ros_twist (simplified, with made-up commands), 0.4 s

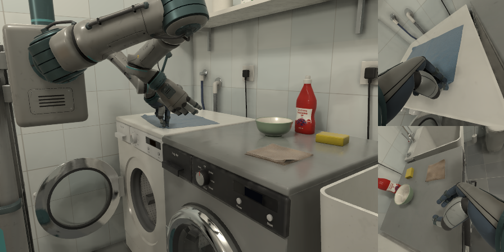R 472 -81 990, 80 37 -48, 10 -86 -50, 30, tips 15 25 122, 23 70 123, 6 70 123, -9 32 79, -18 32 70. L 496 240 865, 3 -1 -100, -84 -55 -3, 0, tips 16 -46 118, 23 -54 121, 6 -52 120, -8 -29 69, -16 -29 60. Camera 30 -896 1107, 45 87 -20, 89 -46 -2

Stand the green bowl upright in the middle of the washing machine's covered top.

right_twist: {linear: {x: 0.000, y: 0.000, z: 0.000}, angular: {x: 0.00, y: 0.00, z: 0.00}}
right_gripper: {position: 0.030}
right_thumb: {thumb_x: 0.000, thumb_y: 0.000, thumb_z: 0.000}
right_index: {index_x: 0.000, index_y: 0.000, index_z: 0.000}
right_middle: {middle_x: 0.000, middle_y: 0.000, middle_z: 0.000}
right_ring: {ring_x: 0.000, ring_y: 0.000, ring_z: 0.000}
right_little: {little_x: 0.000, little_y: 0.000, little_z: 0.000}
left_twist: {linear: {x: -0.005, y: -0.004, z: 0.003}, angular: {x: 0.00, y: 0.00, z: 0.00}}
left_gripper: {position: 0.017}
left_thumb: {thumb_x: -0.004, thumb_y: 0.051, thumb_z: 0.014}
left_index: {index_x: 0.004, index_y: -0.040, index_z: 0.011}
left_middle: {middle_x: 0.003, middle_y: -0.038, middle_z: 0.009}
left_ring: {ring_x: -0.001, ring_y: -0.003, ring_z: 0.020}
left_little: {little_x: -0.005, little_y: -0.005, little_z: 0.021}
